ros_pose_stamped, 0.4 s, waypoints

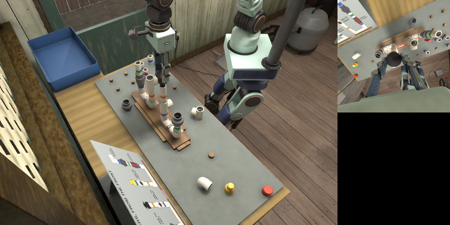R 411 362 338, 0 1 -100, 47 -88 -1, 47. Base. Camera 362 1001 926, 3 -61 -79, -100 -3 -1
pose: {position: {x: 0.4114, y: 0.3624, z: 0.3383}, orientation: {x: -0.970, y: -0.244, z: 0.000, w: 0.004}}
gripper: {position: 0.0474}
base: {forward: 0.0000, left: 0.0000, turn_left: 0.000}

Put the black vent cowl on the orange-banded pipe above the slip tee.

pose: {position: {x: 0.4107, y: 0.3633, z: 0.3248}, orientation: {x: -0.970, y: -0.244, z: -0.003, w: 0.000}}
gripper: {position: 0.0383}
base: {forward: -0.0001, left: 0.0000, turn_left: 0.000}
